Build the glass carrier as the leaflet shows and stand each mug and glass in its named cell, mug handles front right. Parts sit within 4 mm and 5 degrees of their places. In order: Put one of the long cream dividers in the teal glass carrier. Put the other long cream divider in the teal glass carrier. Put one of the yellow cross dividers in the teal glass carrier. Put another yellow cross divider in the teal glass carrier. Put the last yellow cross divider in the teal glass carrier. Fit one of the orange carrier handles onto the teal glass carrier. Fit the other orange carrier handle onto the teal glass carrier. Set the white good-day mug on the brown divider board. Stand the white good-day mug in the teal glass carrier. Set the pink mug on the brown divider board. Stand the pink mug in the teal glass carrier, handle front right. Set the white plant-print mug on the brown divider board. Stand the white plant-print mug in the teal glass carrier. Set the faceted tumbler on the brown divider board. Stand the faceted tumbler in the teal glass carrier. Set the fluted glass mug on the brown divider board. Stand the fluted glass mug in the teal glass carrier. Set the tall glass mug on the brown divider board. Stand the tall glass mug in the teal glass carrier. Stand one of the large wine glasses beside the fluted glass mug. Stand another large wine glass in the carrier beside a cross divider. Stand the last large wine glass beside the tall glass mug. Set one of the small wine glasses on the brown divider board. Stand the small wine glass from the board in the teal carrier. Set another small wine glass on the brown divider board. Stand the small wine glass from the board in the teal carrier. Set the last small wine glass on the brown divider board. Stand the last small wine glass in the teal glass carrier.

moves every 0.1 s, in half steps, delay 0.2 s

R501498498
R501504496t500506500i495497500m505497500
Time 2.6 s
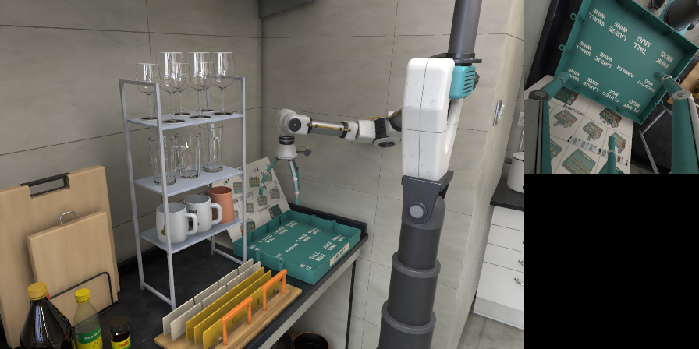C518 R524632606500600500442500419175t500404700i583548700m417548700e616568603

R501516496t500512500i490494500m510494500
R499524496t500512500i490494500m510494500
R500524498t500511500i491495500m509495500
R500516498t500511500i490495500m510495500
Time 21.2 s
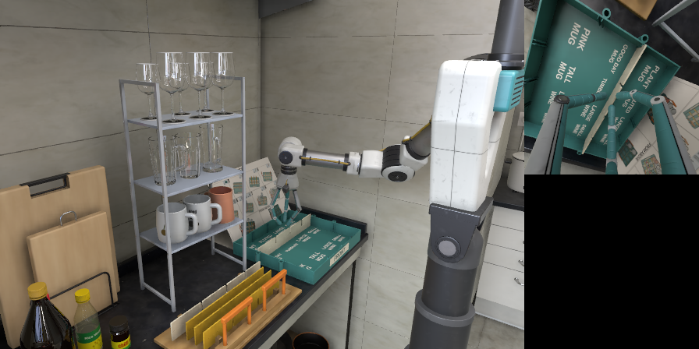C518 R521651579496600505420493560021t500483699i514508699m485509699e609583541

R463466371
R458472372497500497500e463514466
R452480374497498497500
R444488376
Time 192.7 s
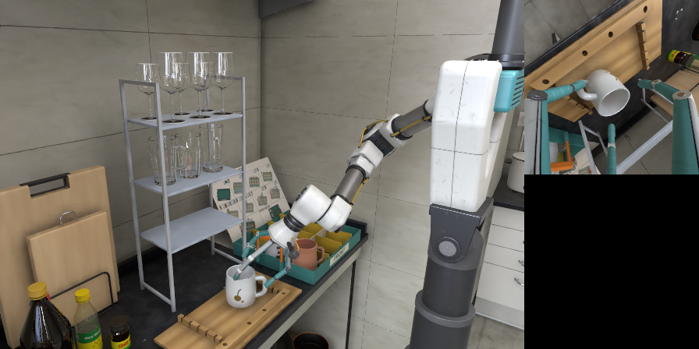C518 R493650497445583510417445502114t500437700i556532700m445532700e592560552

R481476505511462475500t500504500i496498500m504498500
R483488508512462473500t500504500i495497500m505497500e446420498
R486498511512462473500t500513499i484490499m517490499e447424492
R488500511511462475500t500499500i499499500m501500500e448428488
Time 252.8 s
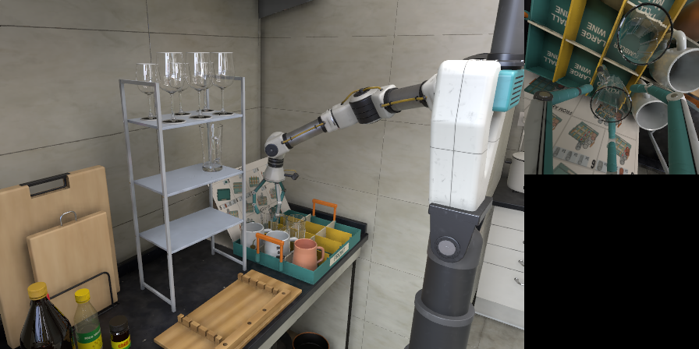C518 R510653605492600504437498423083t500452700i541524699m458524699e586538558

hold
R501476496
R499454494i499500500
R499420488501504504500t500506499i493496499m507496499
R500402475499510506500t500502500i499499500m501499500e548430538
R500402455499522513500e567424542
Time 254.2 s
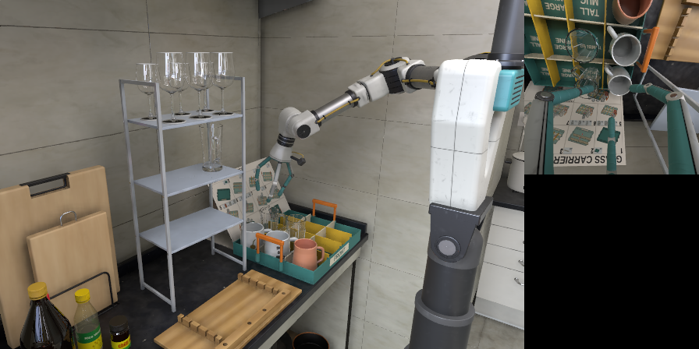C518 R508621579470595513412478457080t500454700i540523699m460523699e613515571

R500446412498540525500
R500446412498540525500
R497448410497540523500e513512501
R497448410497540523500e500512500
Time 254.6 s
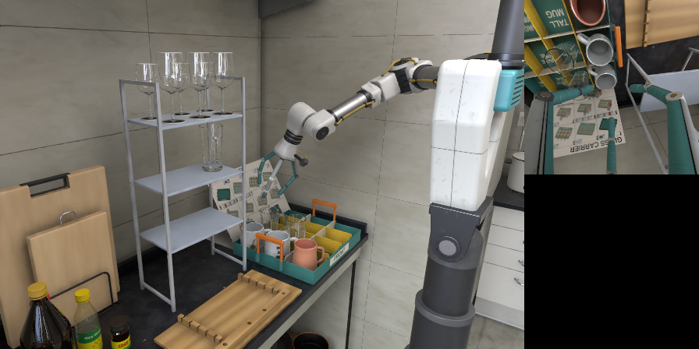C518 R508612566461590519409466477080t500454700i540523699m460523699e620517572

R497446410497540523500
R497448410498540525500
R496446413500540525500
R494448413499540523500
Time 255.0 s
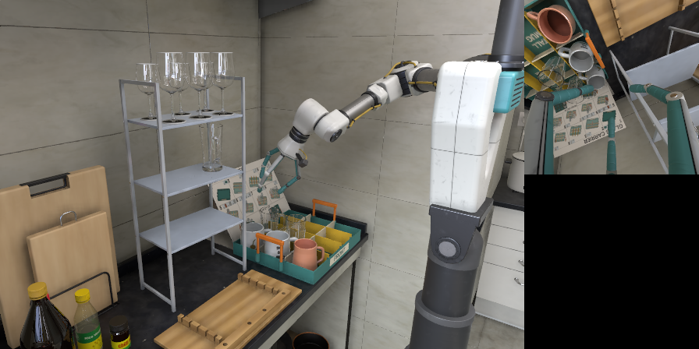C518 R507603551454584529412452499080t500454700i540523699m460523699e617519572

R489446416499540523500
R480448425499542523500e425512479
R470448433500542525500e415512471
R458448442500540525500e410506466
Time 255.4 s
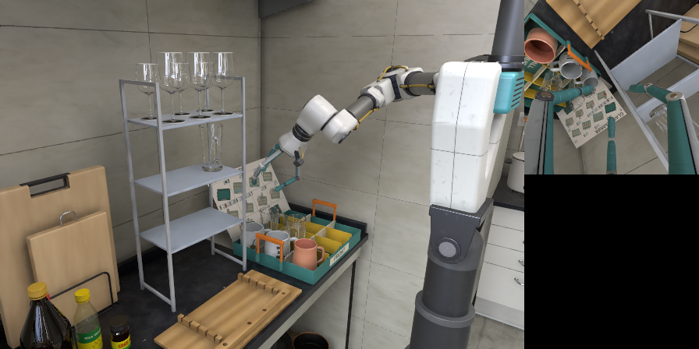C518 R505593538451578540422441520080t500454700i540523699m460523699e606523569

R447450451500540525500
R434448462499540523500
R423446471499540523500
R419448478499540523500
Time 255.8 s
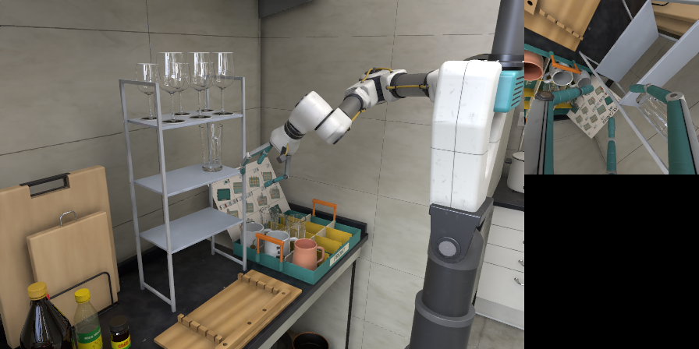C518 R494583530452570553442430540080t500454700i540523699m460523699e589524562

R420450482499538523500e419500443
R435460485500530518500e438496453
R452470489501520514500
R476482493502510508500
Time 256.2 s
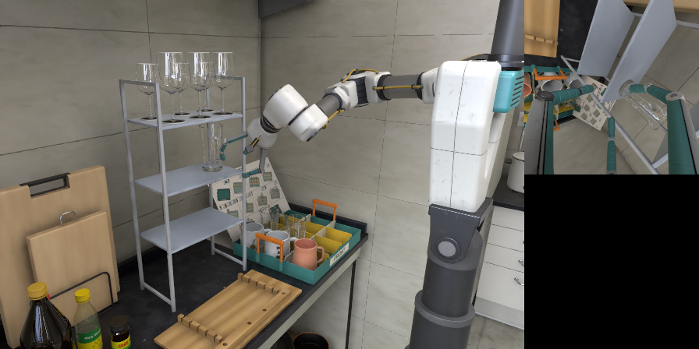C518 R481575527456565562460424552080t500454700i540523699m460523699e573524552

R491490496501504504500
hold
hold
hold
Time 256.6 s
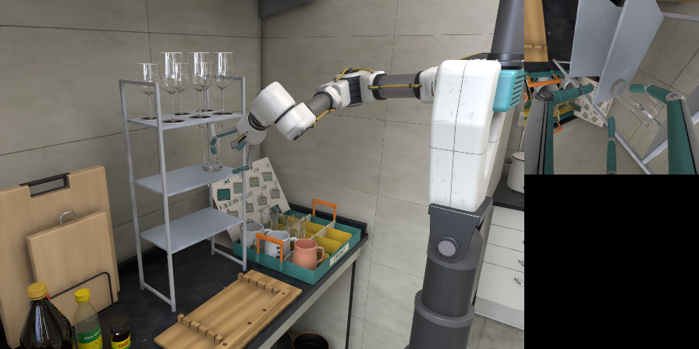C518 R479573527457564564464423552080t500454700i540523699m460523699e571524549

hold
hold
hold
R499500496
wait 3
R490500511500502500500
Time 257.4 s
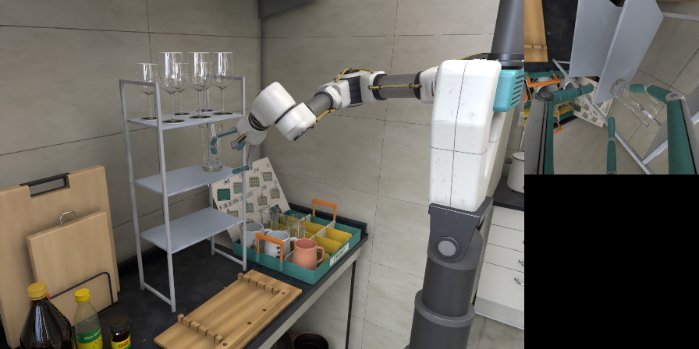C518 R479573527457564564464423552080t500454700i540523699m460523699e570524549

R479500525
R466502541500504500500
R462502548e503494503
R460504548500504502500e503492503
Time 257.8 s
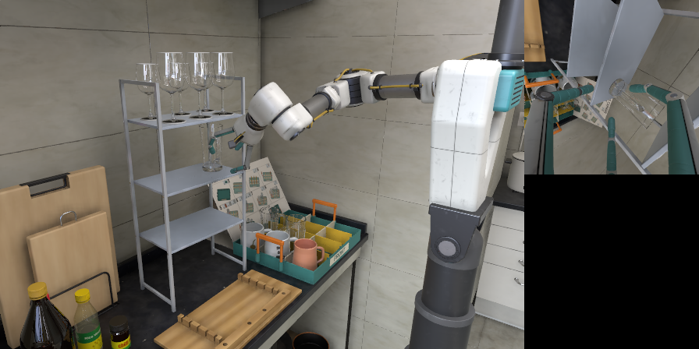C518 R476574531458564564465423553080t500454700i540523699m460523699e571524549

R462502548
R467504543
R472506537
R477510532500500500500
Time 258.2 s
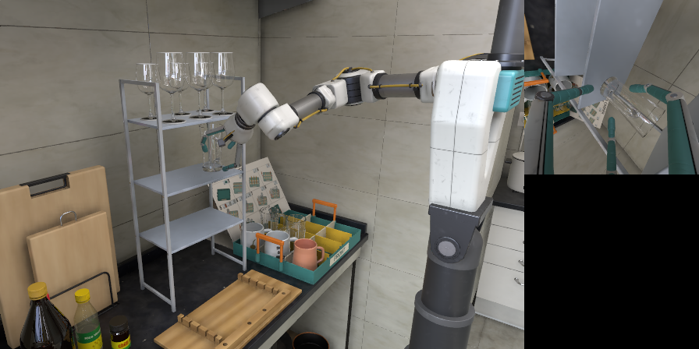C518 R469575540458563565466423554080t500454700i540523699m460523699e571523549

R481512531
R484510526
R487508524
R491504514
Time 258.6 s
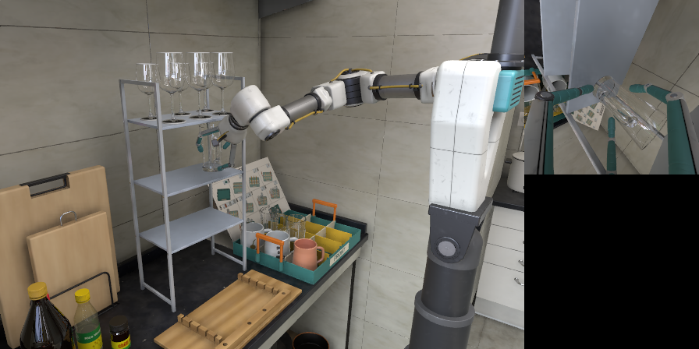C518 R465577547459564565466423554080t500454700i540523699m460523699e571525549

hold
hold
Rt500503500i498499500m503499500
R501498496t500505500i496498500m504498500
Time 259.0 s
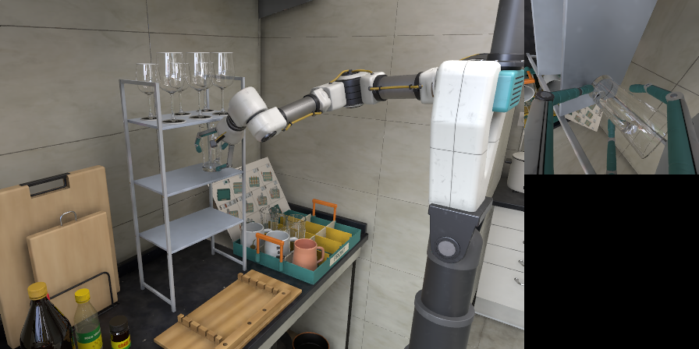C518 R464578549459564565466423554079t500454700i540523699m460523699e571525549

Rt500505500i496498500m504498500
Rt500505500i496498500m504498500
Rt500505500i496498500m504498500
Rt500501500i499500500m501500500
Rt500510498i487493498m513493498
Rt500520495i473485493m526485493
Rt500528492i463479488m537479488
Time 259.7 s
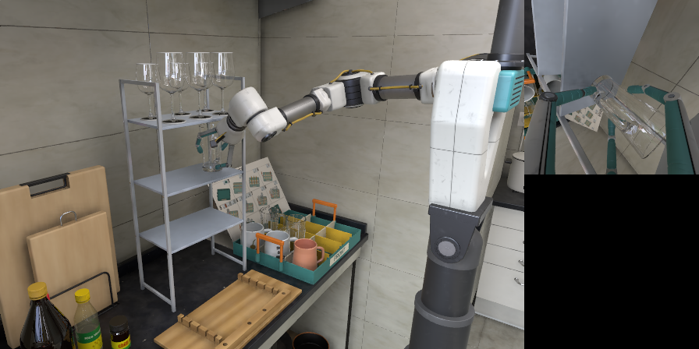C518 R464578549459564565466423554068t500461699i536521700m464521700e571525549

Rt500524494i463480488
Rt500520496i462480488m536483489
Rt500519496m536483489
Ri462481488m537484489
hold
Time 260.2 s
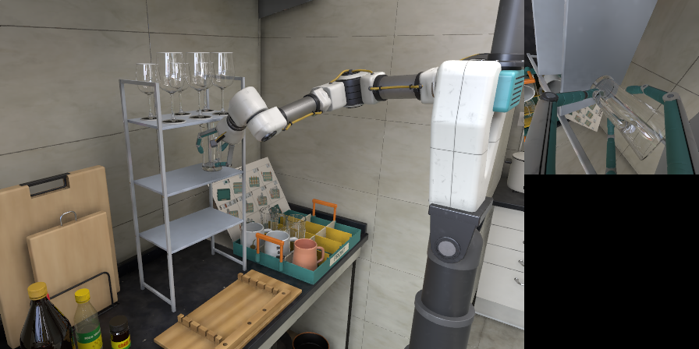C518 R464578549459564565466423554060t500468697i535519699m467518699e571525549

R501498496
R507492488i461482488m537485489
R517488477e503492503
R527484465m538486489e505492505
R535482457e505494505
R543480447i460484488m538488489e505498505
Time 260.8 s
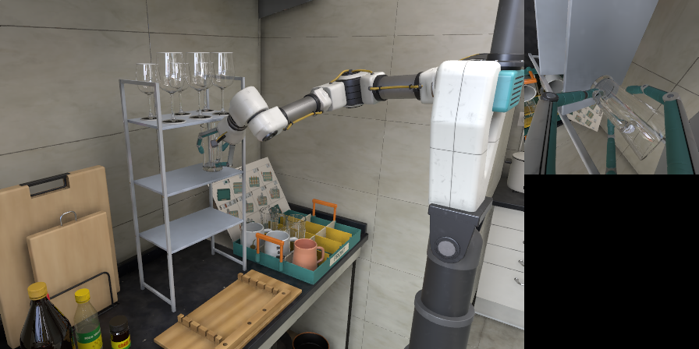C518 R465578547459564565466423554060t500468697i535519699m467518699e572524550

R551482439e503498503
R561482428e500502500
R569484420e497506497
R574484413t500518497i460485488m539488489e495488497
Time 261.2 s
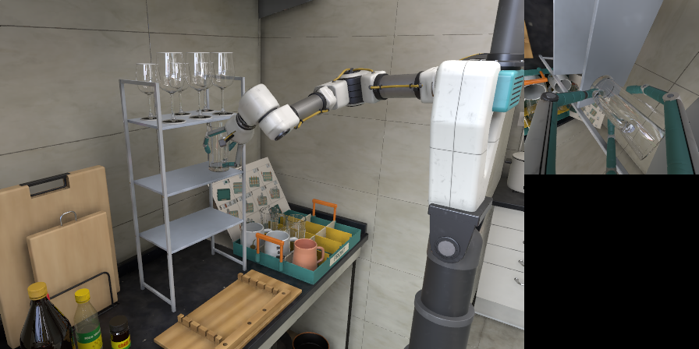C518 R475575536458564565466423554060t500468697i535519699m467518699e572524550

R574490413e486456491
R565512417500500498500e477434483
R554542426500498498500e470428478
R533582441497494497500t500516496i460486488m540488488e472462478
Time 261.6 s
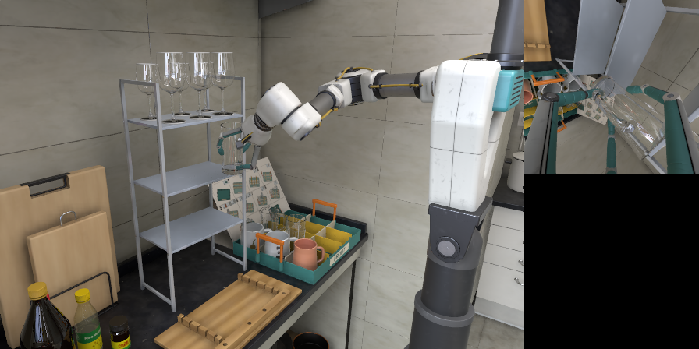C518 R486573524458563565466423554060t500468698i535519699m467518699e570518549

R517610457495492497500e477508483
R506626466495492495500e484548483
R503630469495490495500e488568484
R500630467495490497500e494586485
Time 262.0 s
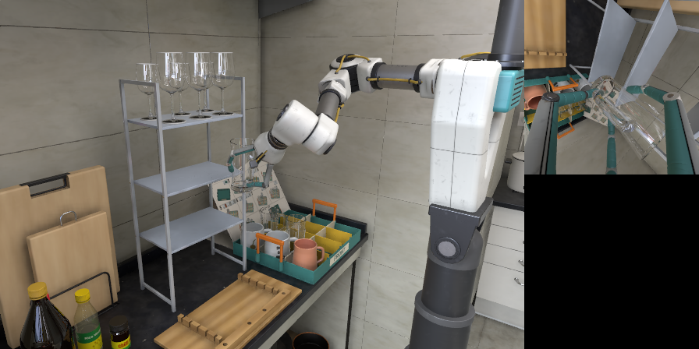C518 R491591513456565562463424553060t500468698i535519699m467518699e565517544

R502630467495490497500t500515497i460487489m541489488
R502630467495490497500
R502630467497488497500e498578476
R500630467497488497500e497572472
